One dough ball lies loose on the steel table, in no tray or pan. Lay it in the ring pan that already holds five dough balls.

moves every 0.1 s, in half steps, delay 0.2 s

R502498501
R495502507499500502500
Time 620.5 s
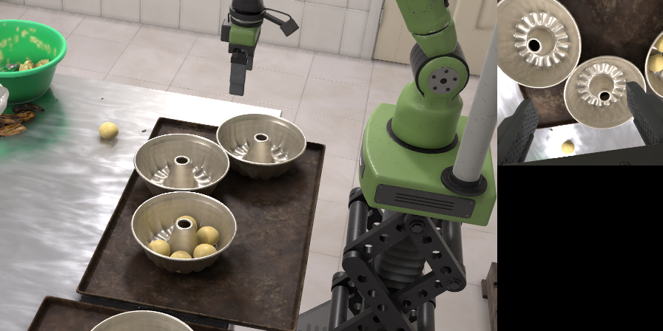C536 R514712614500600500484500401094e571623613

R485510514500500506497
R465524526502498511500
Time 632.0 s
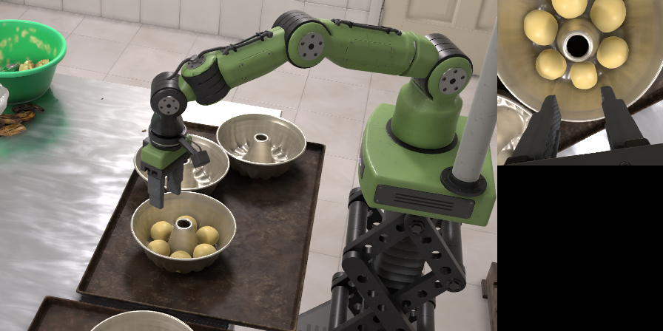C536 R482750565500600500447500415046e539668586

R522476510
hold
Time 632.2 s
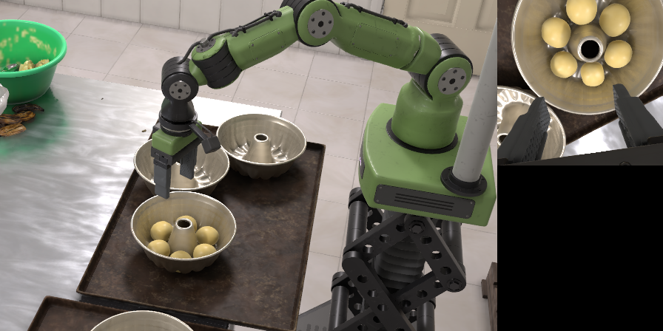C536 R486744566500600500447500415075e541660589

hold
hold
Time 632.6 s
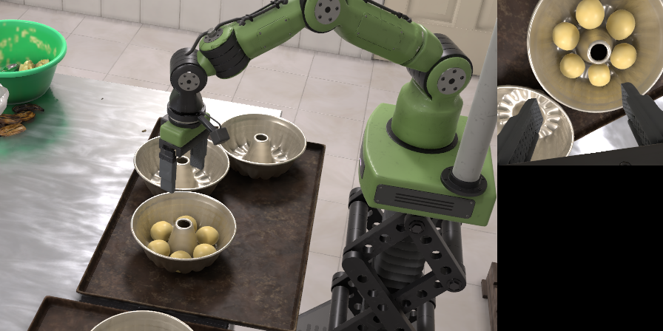C536 R489741567500600500447500415084e543656590

hold
hold
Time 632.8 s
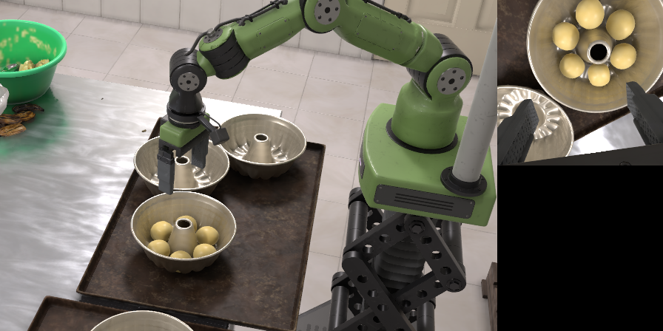C536 R489741567500600500447500415094e543656590

hold
hold
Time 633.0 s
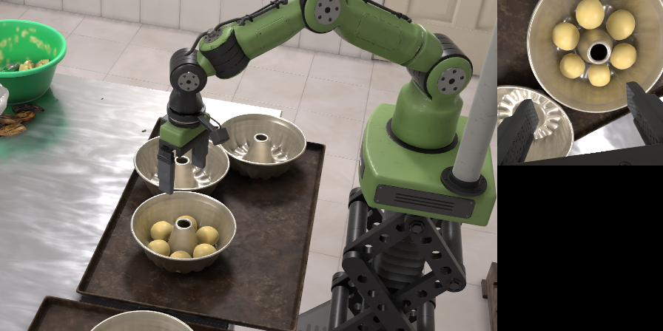C536 R489741567500600500447500415094e543656590

hold
hold
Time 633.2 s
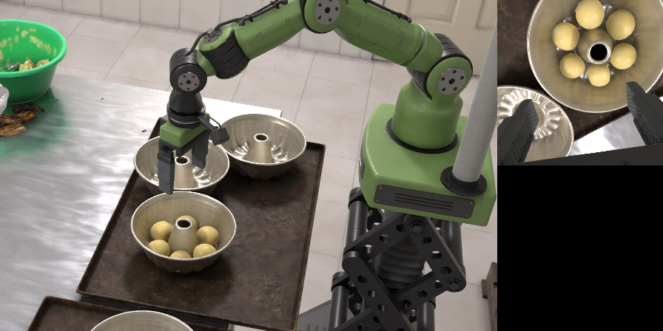C536 R489741567500600500447500415094e543656590

hold
hold
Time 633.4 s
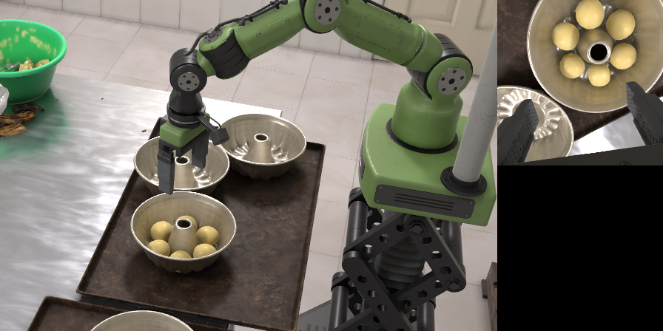C536 R489741567500600500447500415094e543656590

hold
hold
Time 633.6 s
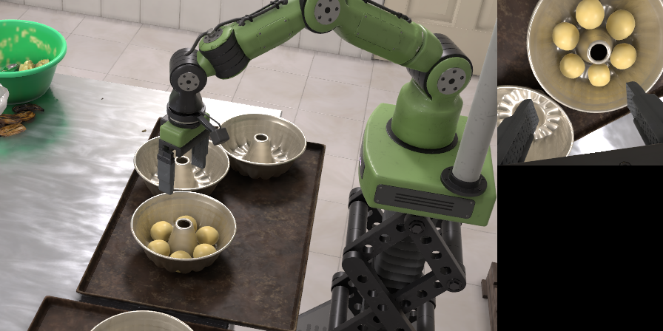C536 R489741567500600500447500415094e543656590

done
